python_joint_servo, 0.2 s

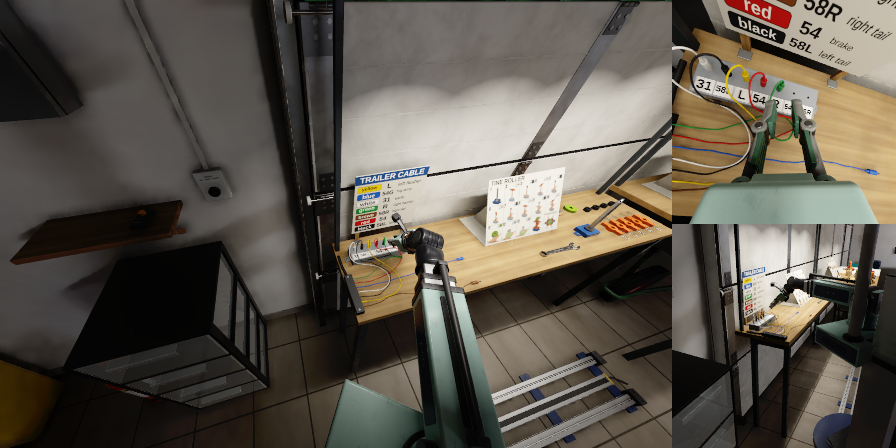R joints -12 90 13 18 20 -51 -51, 658 191 136, 56 39 -73, 75 -61 25, 19. Torso joints 614. Base. Camera 31 199 807, 66 25 -71, 35 -93 0
arm.servo_j([-0.210, 1.567, 0.013, 0.018, 0.350, -0.886, -0.896])
arm.gripper.move(0.019)
torso.move(0.614)
base.move(0.000, 0.000, 0.000)

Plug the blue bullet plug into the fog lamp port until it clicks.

arm.servo_j([-0.204, 1.618, 0.009, 0.014, 0.180, -0.918, -0.955])
